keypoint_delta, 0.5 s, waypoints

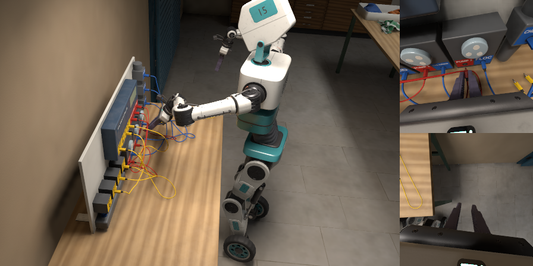R 179 1083 2198, -24 97 6, 26 0 97, 32. L -216 1199 1644, -64 77 4, 7 0 100, 12. Base. Camera 1274, 3 59 80, 100 -6 0

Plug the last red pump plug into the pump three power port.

R500500500 L480500501499500488501500512 B500500500
